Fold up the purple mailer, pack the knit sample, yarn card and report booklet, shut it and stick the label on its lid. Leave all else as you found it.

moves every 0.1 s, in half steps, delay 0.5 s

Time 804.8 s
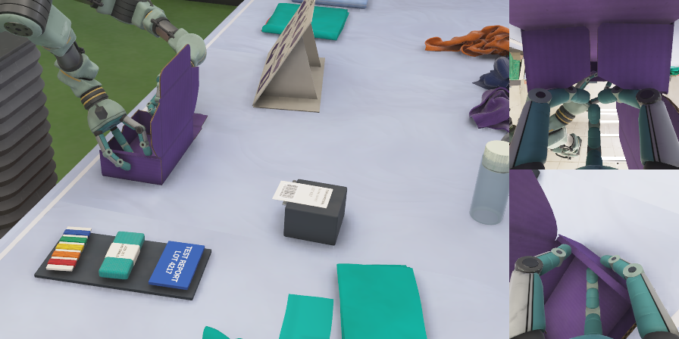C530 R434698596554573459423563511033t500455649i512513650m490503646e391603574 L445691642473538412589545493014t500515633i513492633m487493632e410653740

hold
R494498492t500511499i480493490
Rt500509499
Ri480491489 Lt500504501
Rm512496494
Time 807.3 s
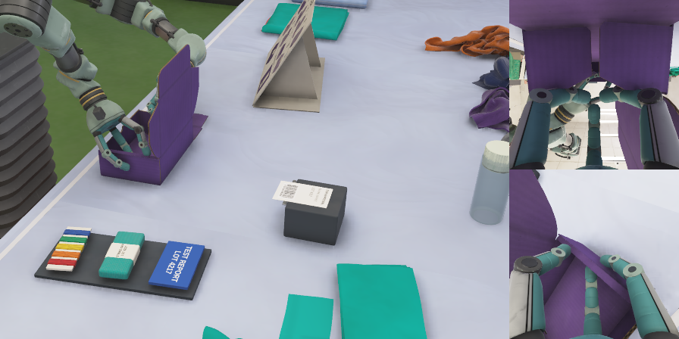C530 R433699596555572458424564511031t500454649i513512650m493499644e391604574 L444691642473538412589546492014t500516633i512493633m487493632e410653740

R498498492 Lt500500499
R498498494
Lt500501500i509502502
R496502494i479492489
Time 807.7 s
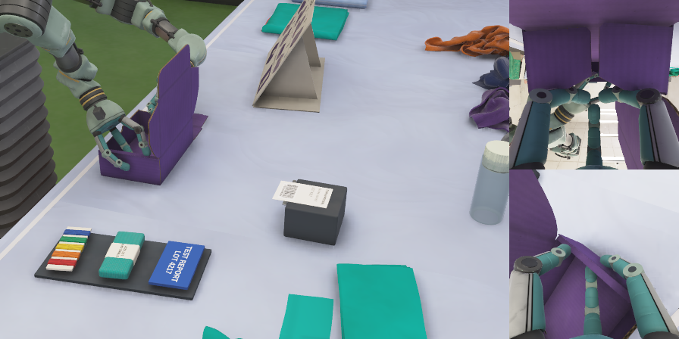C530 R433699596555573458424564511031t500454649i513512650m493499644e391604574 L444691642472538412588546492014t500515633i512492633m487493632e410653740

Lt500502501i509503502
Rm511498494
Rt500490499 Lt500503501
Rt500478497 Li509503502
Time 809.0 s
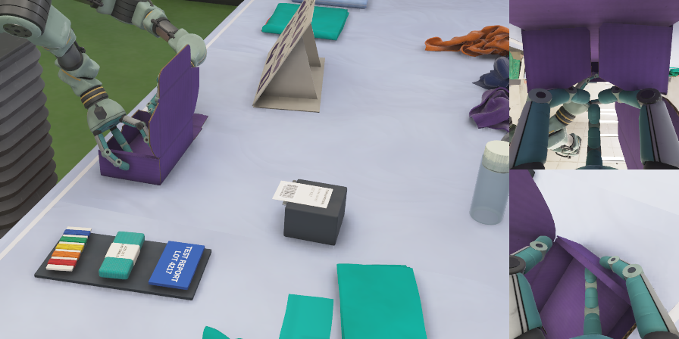C530 R433698595552575459422561513044t500435646i511512649m491499644e391603573 L445691642473538412588546493014t500515632i513492633m487493632e410653740

Lt500502501
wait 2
Rt500518499 Lt500502501
hold
Rt500517499
Rt500523496
Rt500530493
Rt500533490i482492490m512498494
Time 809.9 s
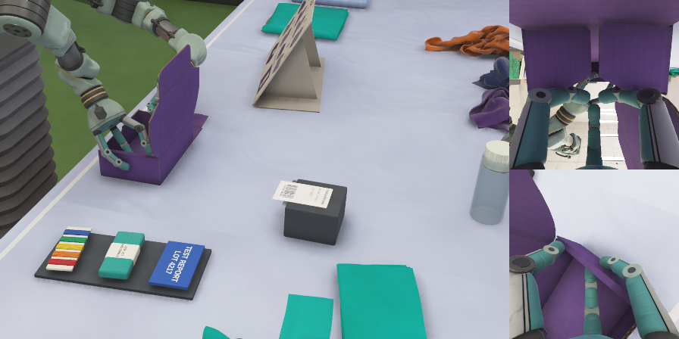C530 R433698595552575459422561513038t500444648i511512649m491499644e391603573 L445691642473538412588546493014t500515632i513493633m487493632e410653740

Lt500501501
hold
hold
R492514496 Lt500501501
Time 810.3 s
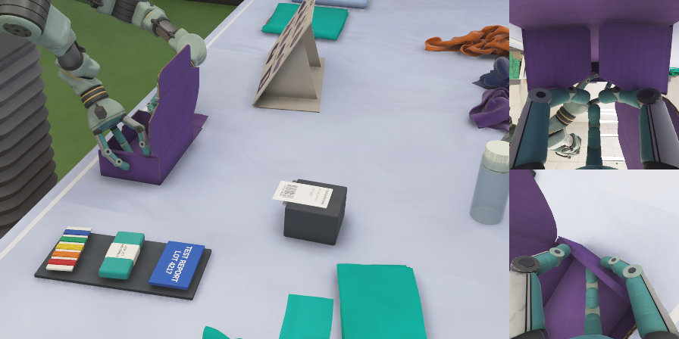C530 R434698596553574459423562513031t500457647i511514650m491502645e391603573 L445691642473538412588546493014t500515633i513493633m487493632e410653740

R490522496
R490528496t500498501
R490532494t500497502
R492530494t500498503
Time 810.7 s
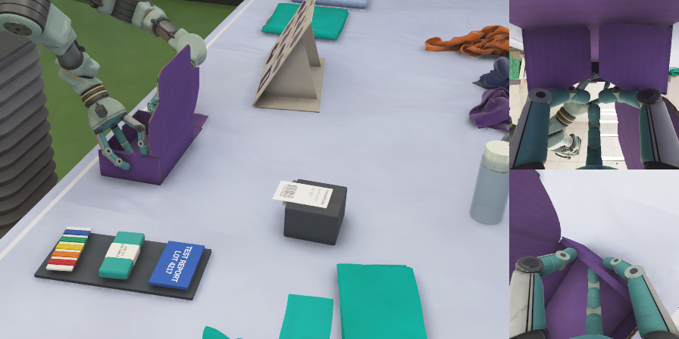C530 R434697596554573459423563512028t500464646i512517650m492504645e391602573 L445691642473538412588546493014t500515633i513493633m487493632e410653740

Rt500506502 Li510503503
Rt500515501 Lt500500499
Rt500523498
hold
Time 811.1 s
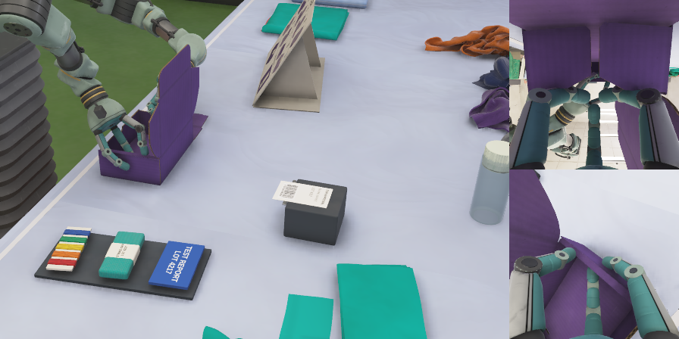C530 R433698596555573458424564512029t500457646i512513650m493499644e391604574 L444691642473538412588546493014t500516634i513493632m487493632e410653740

Li510502503
Lt500499500
hold
L494512498
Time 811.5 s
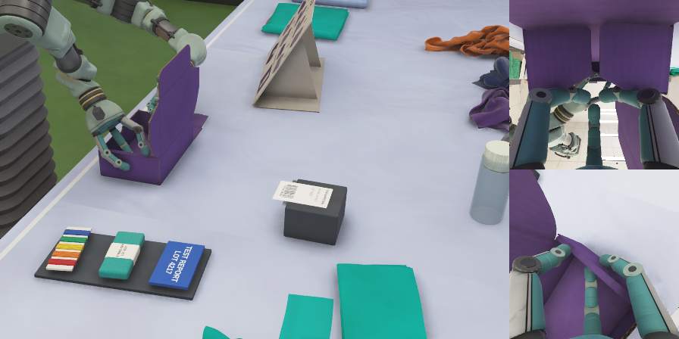C530 R433699596555572458425565511030t500455649i513511650m494498643e391604574 L444691642472538412588546492014t500516633i513493632m487493632e410653740

L492508500
L490504500
L490502500i510501503
R496526490 L492502498
R496530490 L494504498i509499503
R496532488 Li507499503
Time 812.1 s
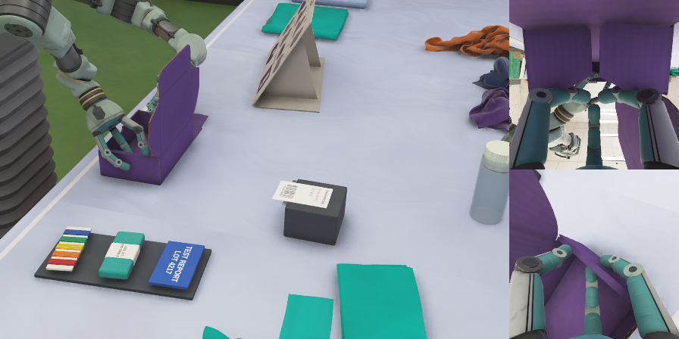C530 R433699596556572458425565511029t500456649i513512650m494499644e391604574 L444691642472538412588546492013t500515633i513494632m487493632e410653740

R496534488 Li506499502
R496534488t500512495 Li505499502
Rt500516494 Li504498501
Rt500519493
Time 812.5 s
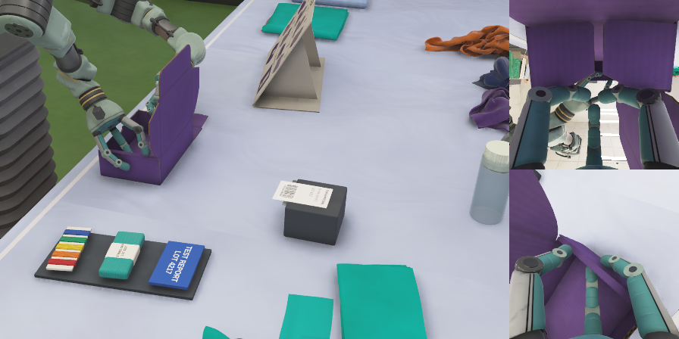C530 R433699596556572458425565511029t500456649i513512650m494499643e391604574 L444690642472538412588546492015t500515633i516495633m487493632e410653741

Rt500529492 Li503498501
Rt500532491
Rt500531492 Li503499501
Li502500501
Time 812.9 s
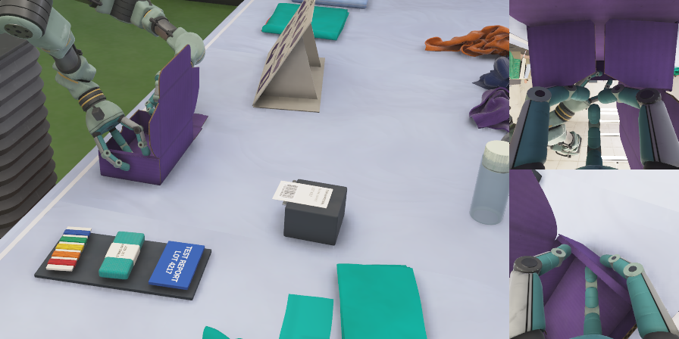C530 R433699596556571458425565511031t500453647i513510649m494497642e392605574 L443690642473538412588546492015t500515633i516493634m487493632e410653741

R494528490
R494522490 L496502498
R496512492 L498500498i501500500
R496506494 L498498496
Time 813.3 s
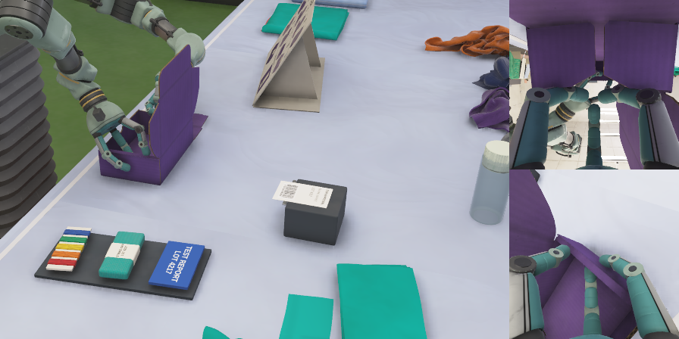C530 R434699596555572458425565512030t500455645i513511649m493498643e391605574 L443690642473538412588546492015t500515633i515492634m487493632e410653741

R496500496e498494498 L498496496
R494502496 L496494498i501501500
Li500501500
L496496500i499502500
hold
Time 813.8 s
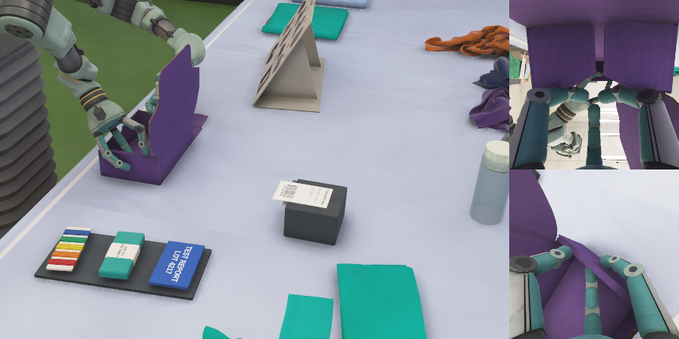C530 R434699596555572458424564512029t500458645i512514650m493501644e391604574 L444691642472538412588546492015t500515633i515491633m487493632e410653741

Li499501499
hold
hold
L496498498i499500500
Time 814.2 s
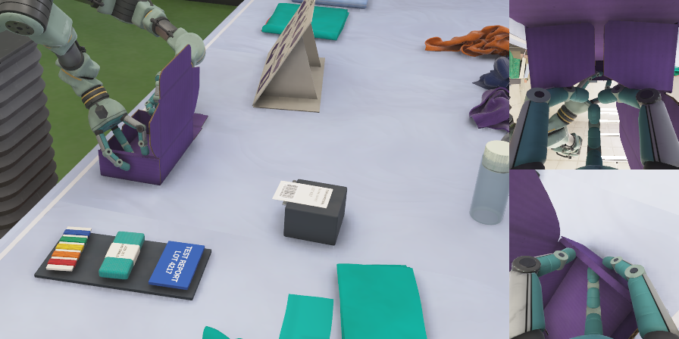C530 R434698596554573458423563512028t500462645i512517650m493503645e391602574 L443690642472538412588546492015t500515633i514493633m487493632e410653742

hold
hold
L496498500
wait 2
Li501500500
hold
Rt500494500i499500500m491505499
Rt500490500i499500500
Rt500487500i499500500 Li501499500
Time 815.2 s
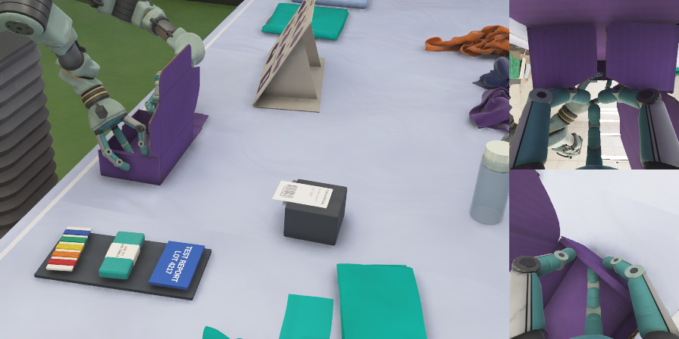C530 R434698596554573458423563512028t500462645i512517650m493503645e391602574 L443690642473538412588546492013t500515633i512493632m487493632e409653742

Rt500491500i499501500m492506499
Rt500498500m493507498
Rt500508500m493509498 L496498498t500501500
hold
hold
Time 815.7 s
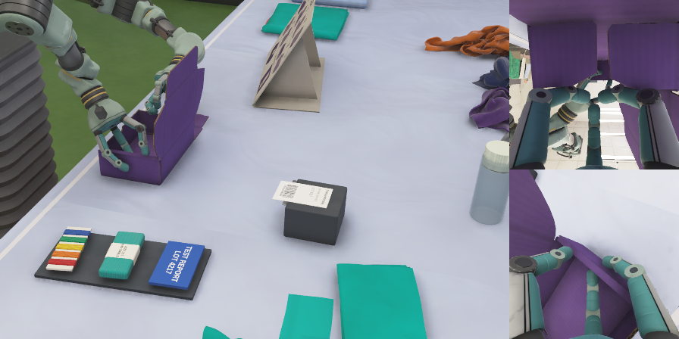C530 R434699596553574458423562513039t500454644i513516650m485506644e391603574 L443690642473538412588546492014t500515633i513493632m487493632e409653742

Rm507493502 Li500501500
Ri498499499m506491502
Rt500504500m505490502
Rm507492501
